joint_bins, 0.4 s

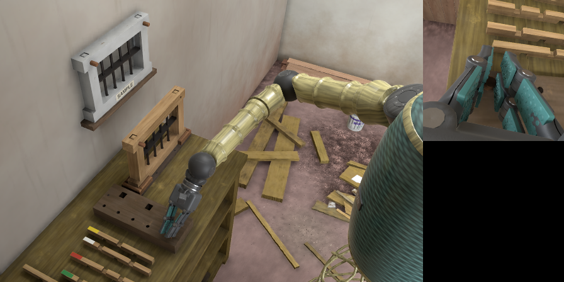R joints 54 48 103 112 63 40 -1, 701 -29 92, 32 63 -71, 89 -46 0, 13. Torso joints 783. Base. Camera 489 704 1214, 9 -72 -69, -98 -17 4

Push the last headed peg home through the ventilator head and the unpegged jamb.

145 134 131 140 141 148 122 0 129 128 128 128
